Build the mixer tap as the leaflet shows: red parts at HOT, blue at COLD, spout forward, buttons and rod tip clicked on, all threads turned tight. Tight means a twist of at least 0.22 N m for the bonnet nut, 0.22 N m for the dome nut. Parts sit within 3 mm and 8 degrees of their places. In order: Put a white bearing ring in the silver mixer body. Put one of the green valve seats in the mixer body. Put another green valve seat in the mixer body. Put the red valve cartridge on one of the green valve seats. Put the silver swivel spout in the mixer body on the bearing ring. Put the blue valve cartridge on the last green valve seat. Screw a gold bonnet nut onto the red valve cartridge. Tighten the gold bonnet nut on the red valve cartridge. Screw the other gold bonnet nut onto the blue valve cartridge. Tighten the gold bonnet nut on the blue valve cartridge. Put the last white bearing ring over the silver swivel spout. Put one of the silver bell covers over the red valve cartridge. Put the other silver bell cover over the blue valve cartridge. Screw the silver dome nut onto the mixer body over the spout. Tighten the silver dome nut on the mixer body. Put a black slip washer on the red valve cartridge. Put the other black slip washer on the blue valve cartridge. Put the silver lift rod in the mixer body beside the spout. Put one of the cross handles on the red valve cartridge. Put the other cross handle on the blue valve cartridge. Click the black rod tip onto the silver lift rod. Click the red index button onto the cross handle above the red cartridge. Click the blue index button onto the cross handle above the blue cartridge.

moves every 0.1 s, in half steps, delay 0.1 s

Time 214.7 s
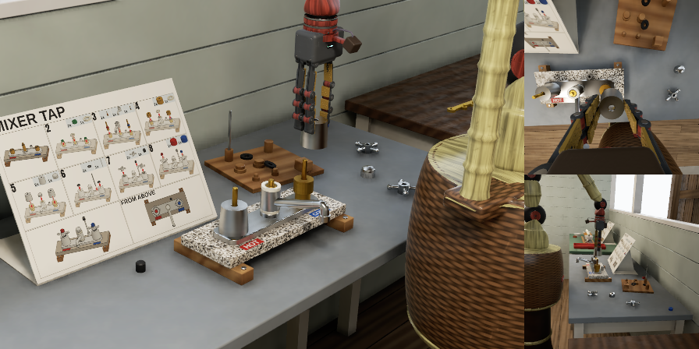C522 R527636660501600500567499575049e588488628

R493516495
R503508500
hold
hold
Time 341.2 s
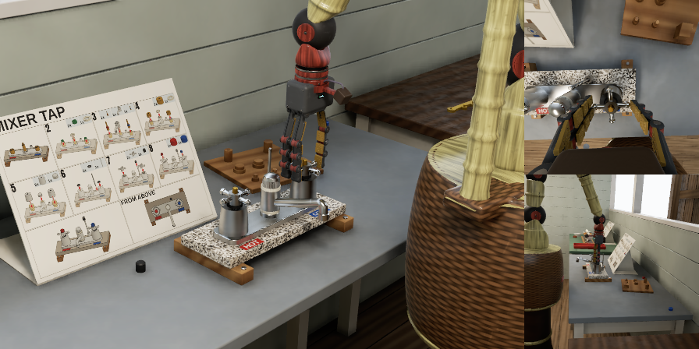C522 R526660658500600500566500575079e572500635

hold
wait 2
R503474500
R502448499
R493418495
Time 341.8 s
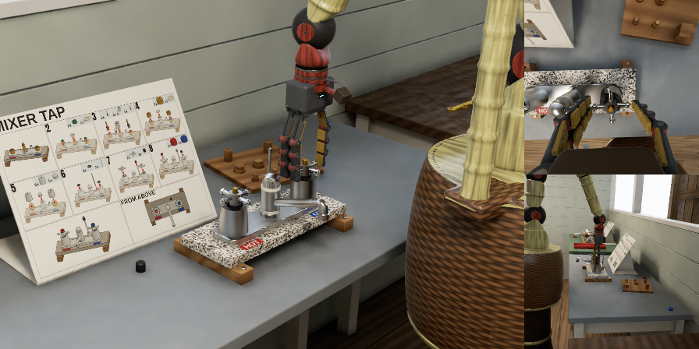C522 R525658658500600500566500575082e573499634

R486408486
R457424468
R429454447
R410480435
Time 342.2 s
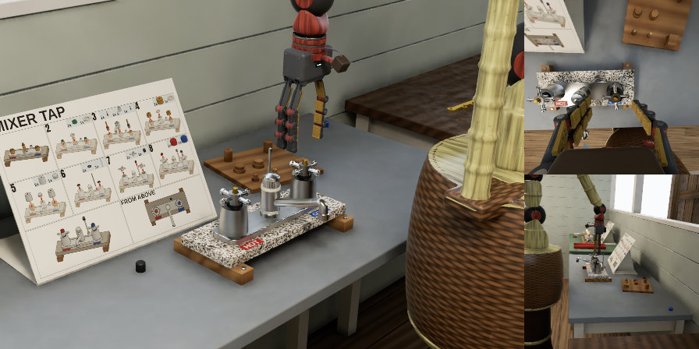C522 R521642655499600501566500575082e582492628

R408494432
R409498430
R410498432
R410496432
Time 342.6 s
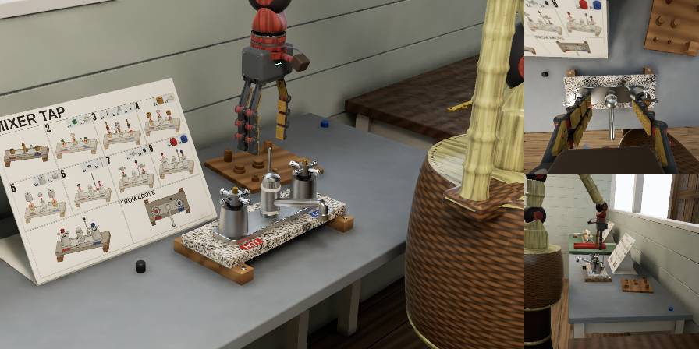C522 R502640642501600501566499575082e572495624

R409498430
R408498429
R409500430498502501500
R408498432
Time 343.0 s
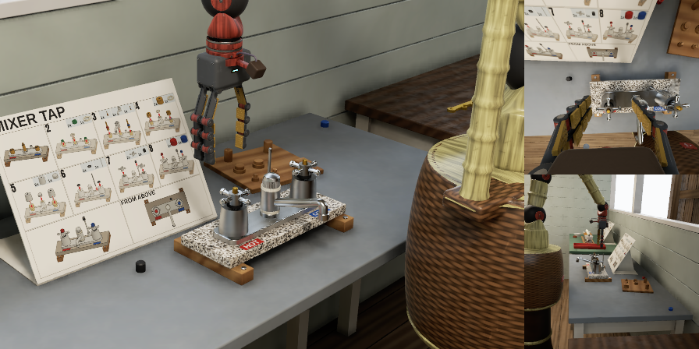C522 R483640628501600501566499575082e559500619

R408498432
R409498430
R413504432
R426532444
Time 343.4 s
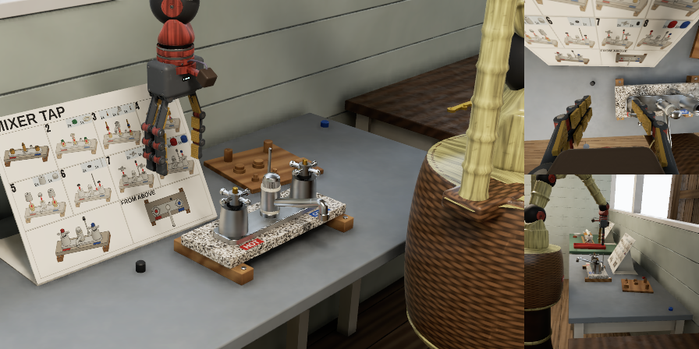C522 R463640614501600501567499575082e547508613

R445566457
R472594476
R491606492
R504606499
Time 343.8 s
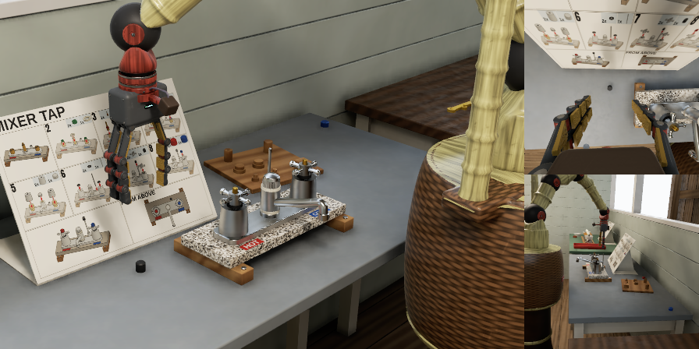C522 R450652604502600500566499575082e535520608

R506598500
R506580500
R506562500
R504538502
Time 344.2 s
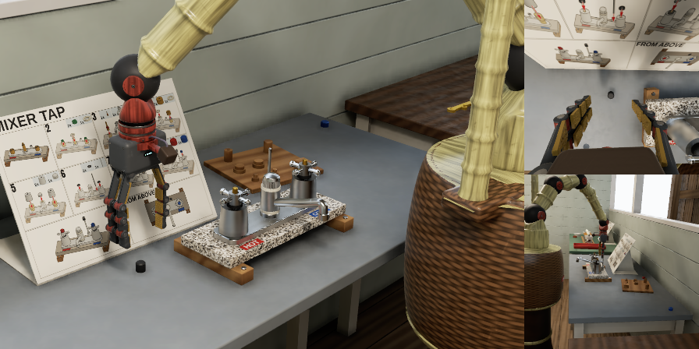C522 R450672604501600500566499575082e527532608

R506522500
R503506500
hold
R503498500
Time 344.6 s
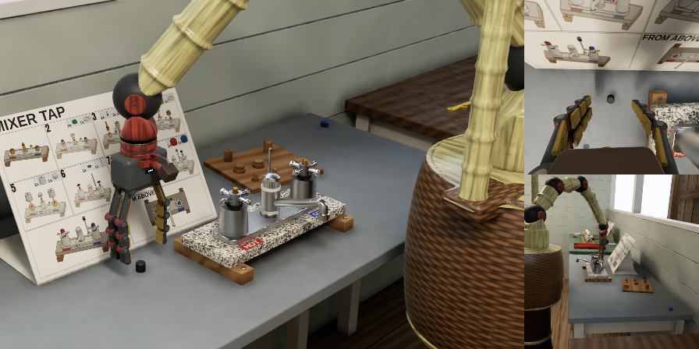C522 R451679604501600500566500575082e525535608

hold
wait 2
R502508499501500502460
R500522497501500502460
R500530497500500500460
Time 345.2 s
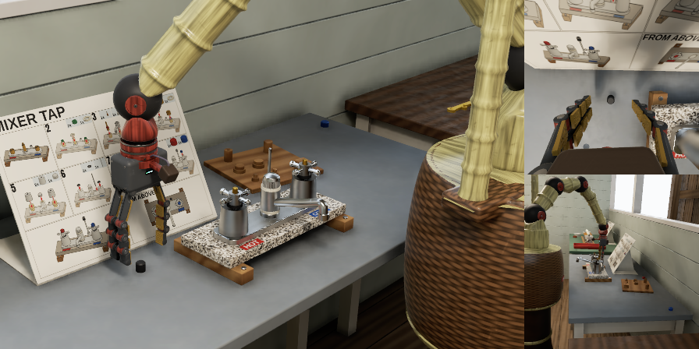C522 R450679604500600500567500575082e525536608

R499524498
R500514500498500501460
R506510500498500501460
R506502500500500500466
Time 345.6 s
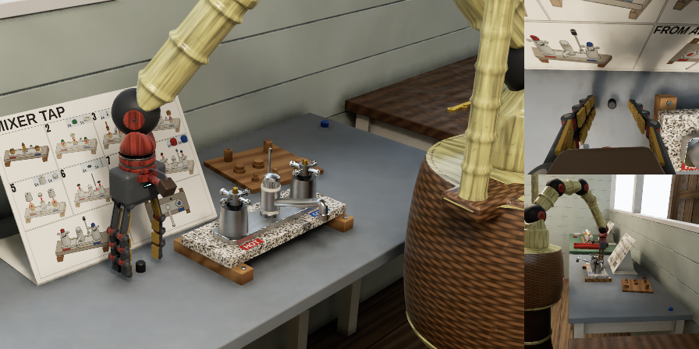C522 R450685604500600500567500575065e523540608

hold
hold
hold
hold
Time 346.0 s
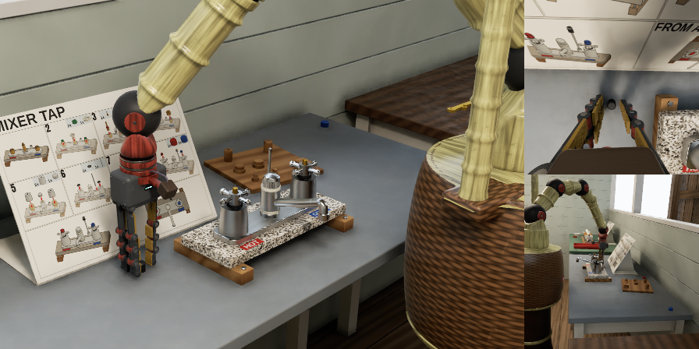C522 R450686604501600500566500575030e523541608

hold
R502496499500500503469
hold
R503496500500500500500
hold
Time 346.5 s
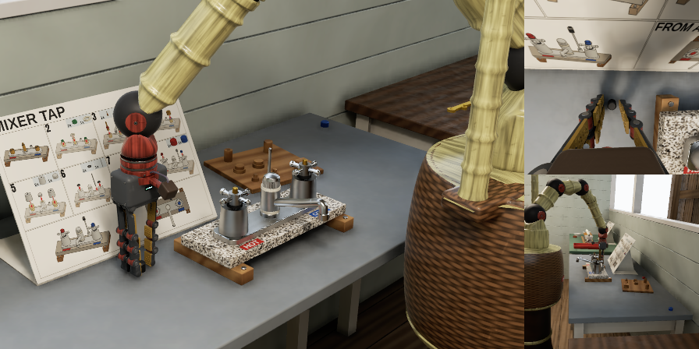C522 R450686604500600500566500575031e523541608

hold
hold
hold
hold
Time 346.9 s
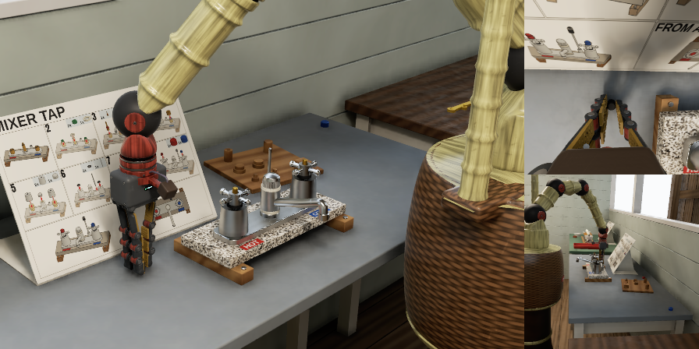C522 R450686604500600500566500575016e523541608

hold
hold
hold
hold
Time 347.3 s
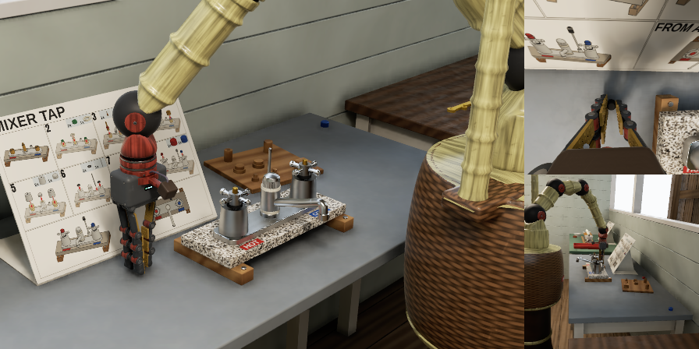C522 R450686604500600500567500575015e523541608

R503474500
R503448500
R502416499
R504400499
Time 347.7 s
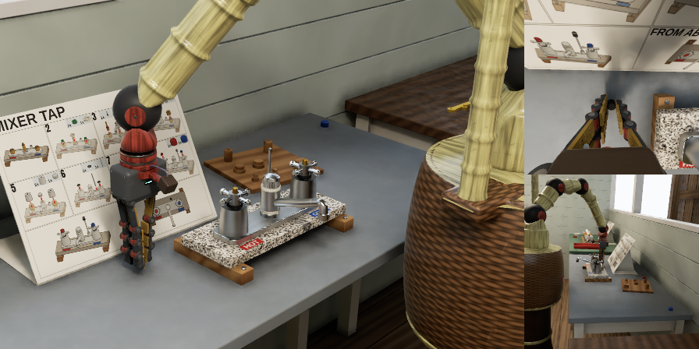C522 R450682604500600500566500575015e524538608

R502386499
R500382500
R503382500
R507384505
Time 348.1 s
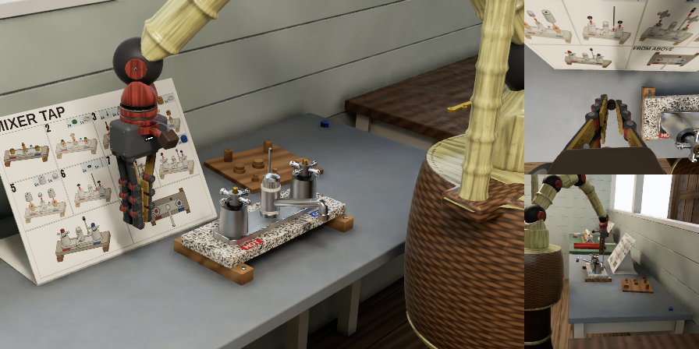C522 R450660604499600500566501575015e532524608

R517386514
R530394527
R550408544
R568428558
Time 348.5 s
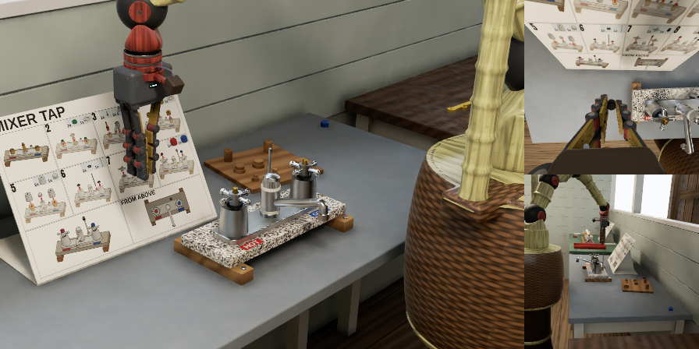C522 R453638607499600500566501575015e542511610

R578454567
R583474573
R586490576
R589496577
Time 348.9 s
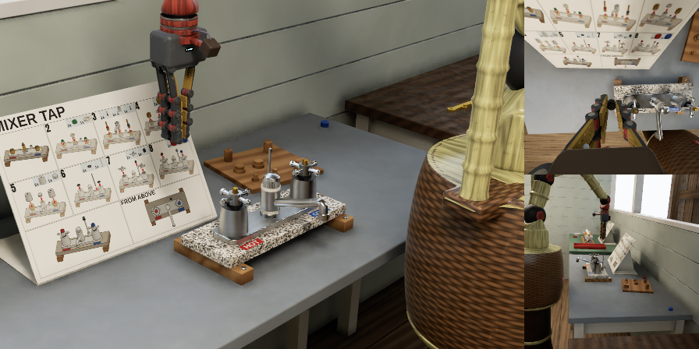C522 R468628620499600499566501575015e556500616

R589498577
R589498577
R589498577
R586500576
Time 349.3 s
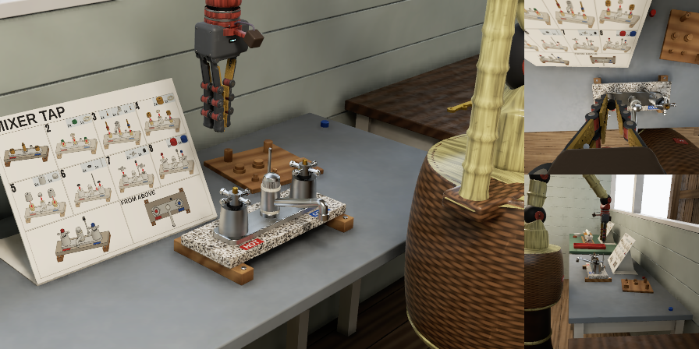C522 R485628636499600499566501575015e568494621

R582504572
R574508566
R560516552
R544522536
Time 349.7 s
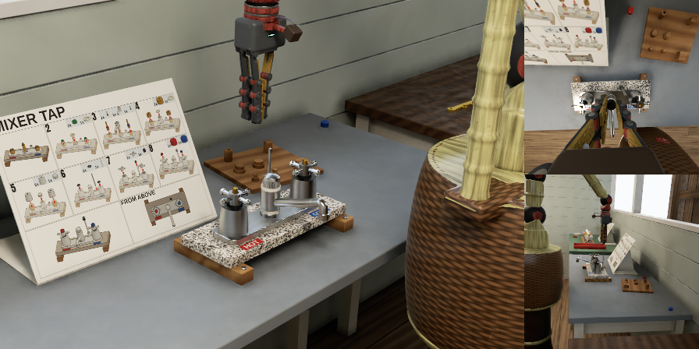C522 R502629650499600499567501575015e578491626

R524524519
R509518508
hold
R504500499
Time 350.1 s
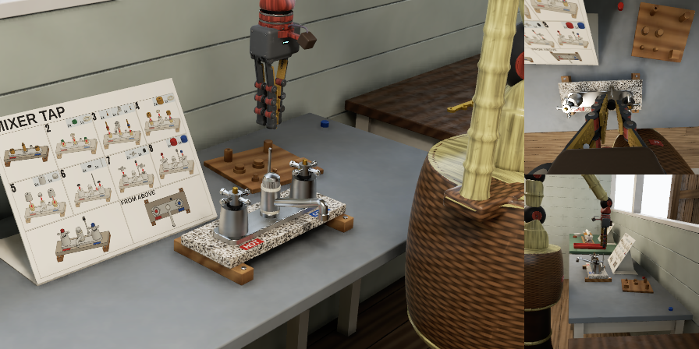C522 R507634655500600500566500575015e578492628

R504496499
hold
hold
hold
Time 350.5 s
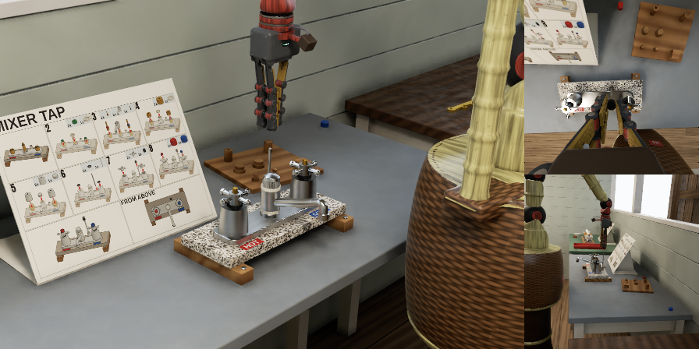C522 R508634655500600500566500575015e578492628

hold
hold
R503512500
R503530500
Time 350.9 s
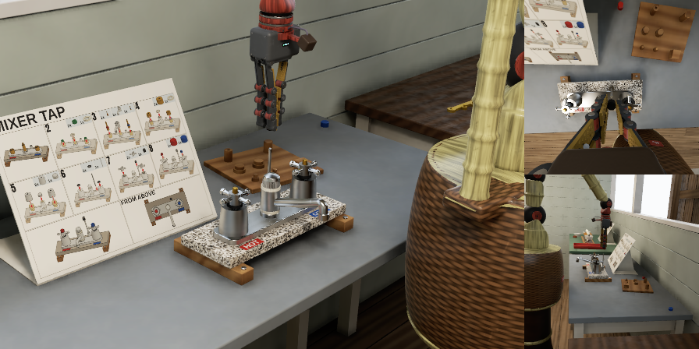C522 R507634655500600500566500575015e578492628

R503540500
R503536500
R504526499
R504518499
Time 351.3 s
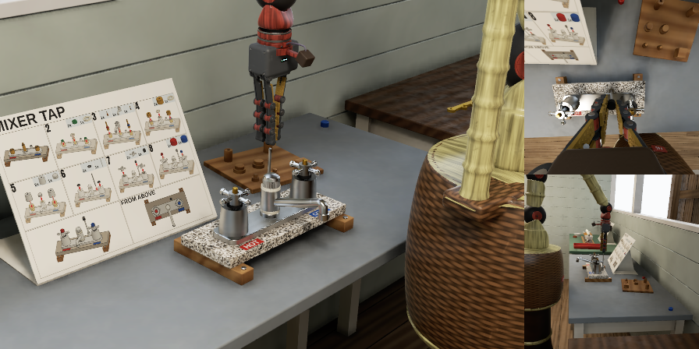C522 R507642656501600500567500575015e573495630

R504514499
R504512499
R503508500
hold
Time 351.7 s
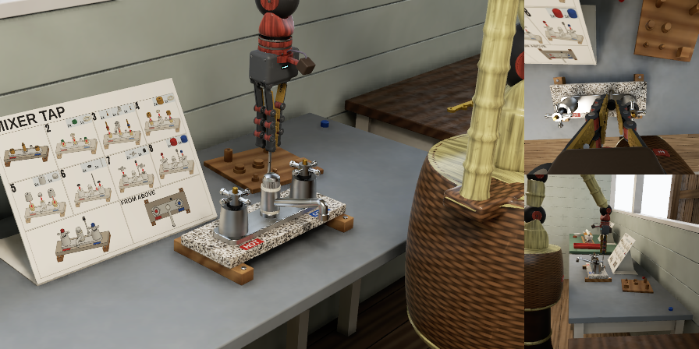C522 R507645655500600500567500575015e571497631

hold
hold
R504510499
R504516499
hold
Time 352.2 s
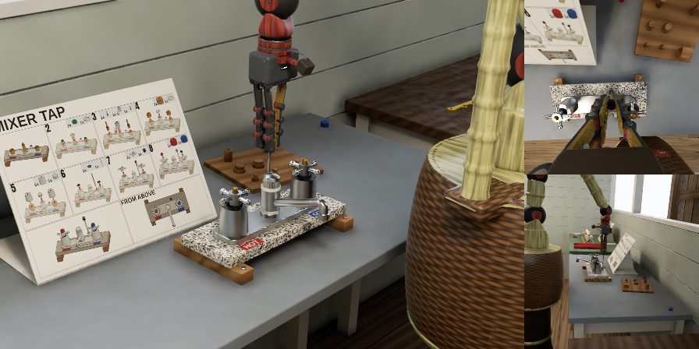C522 R507646656500600500567500575015e571497631

hold
R506506498
hold
R506504498
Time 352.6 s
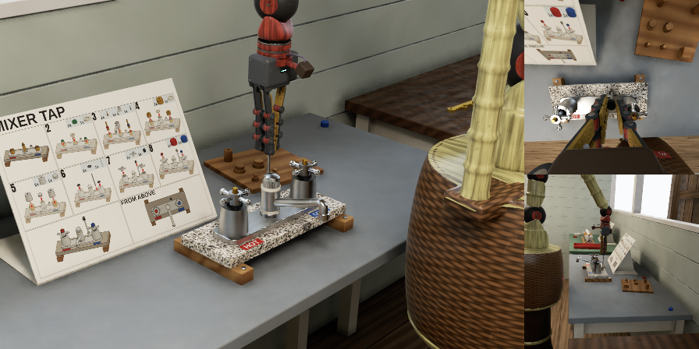C522 R507647656500600500567500575015e570498631

R506500498
R504494499
R504490499
R504486499
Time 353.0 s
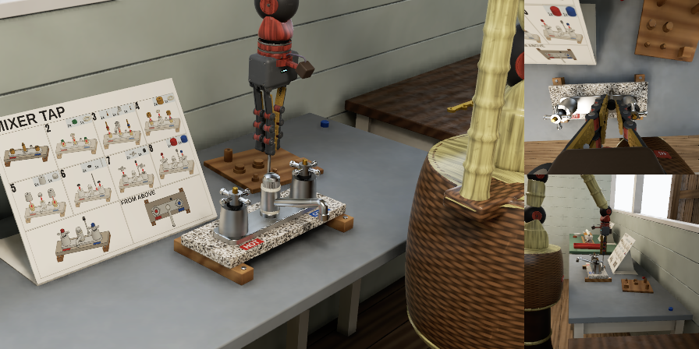C522 R507647655500600500566500575015e570498631

R504486499
hold
R503500500
R503506500
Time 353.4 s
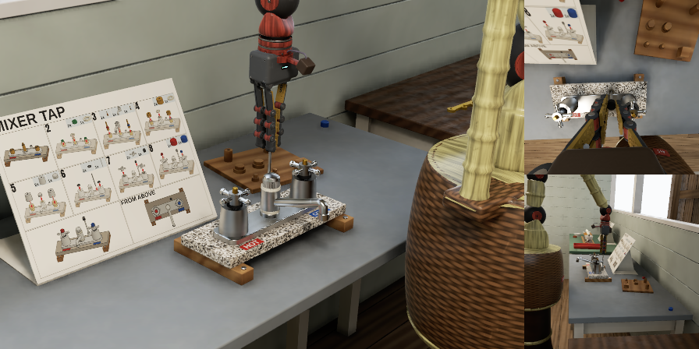C522 R508645655500600500567500575015e571497630

R503506500
R503502500
R503500500
hold
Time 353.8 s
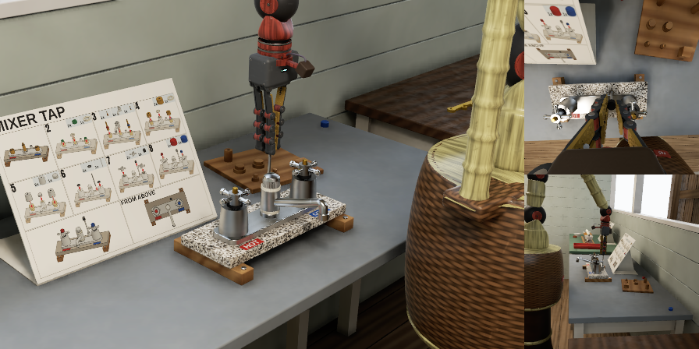C522 R507647655500600500567500575015e570497631

hold
R503498500500500500511
hold
hold
hold
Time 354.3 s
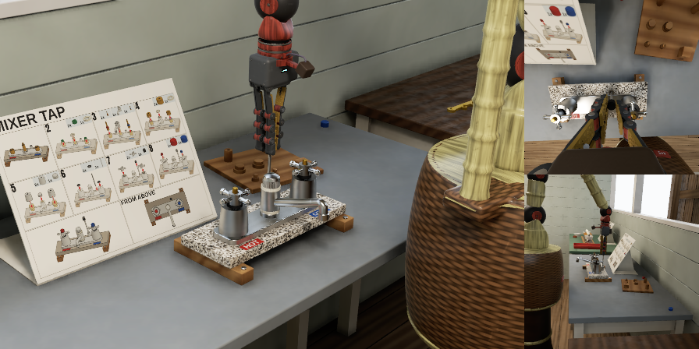C522 R507647656500600500567500575015e570498631

hold
R503496497
hold
hold
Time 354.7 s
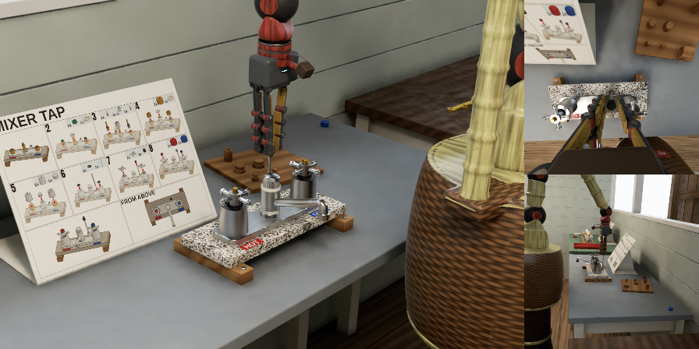C522 R507647655500600500567500575026e570498631

hold
R503476500500500500509
R501452502
R496424508
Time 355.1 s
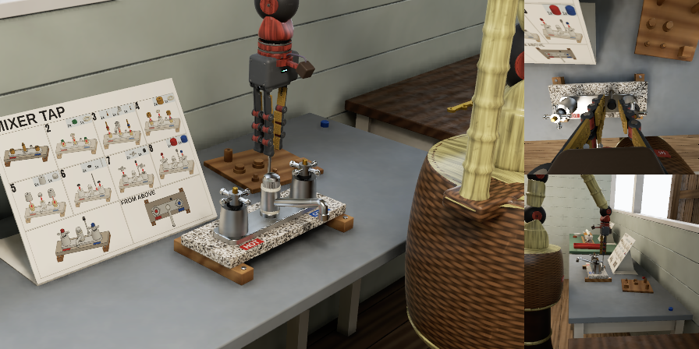C522 R508646655501600500566500575026e571497631

R490418516
R465440543
R443476569
R431498585
